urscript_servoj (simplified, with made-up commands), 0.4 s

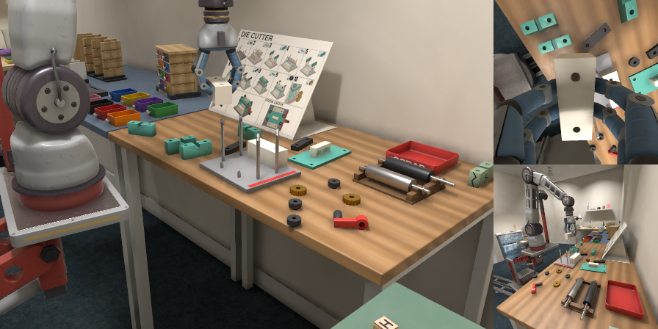R joints -11 7 123 0 50 25, 688 76 1017, 0 0 -100, 97 -25 0, 33, tips 18 -24 146, 18 25 146, -18 25 146, -18 -24 146. Torso joints 383. Base. Camera 182 -938 1279, 46 80 -38, 87 -50 0
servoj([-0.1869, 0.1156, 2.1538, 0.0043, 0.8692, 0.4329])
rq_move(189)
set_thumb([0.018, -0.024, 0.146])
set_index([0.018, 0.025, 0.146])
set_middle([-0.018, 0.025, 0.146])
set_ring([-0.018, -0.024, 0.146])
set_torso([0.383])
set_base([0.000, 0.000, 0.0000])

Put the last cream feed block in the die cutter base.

servoj([0.0021, 0.0539, 2.2188, -0.0070, 0.8640, -0.1031])
rq_move(218)
set_thumb([0.018, 0.010, 0.129])
set_index([0.018, -0.022, 0.118])
set_middle([-0.018, -0.023, 0.118])
set_ring([-0.018, 0.023, 0.118])
set_base([0.000, 0.000, 0.0001])
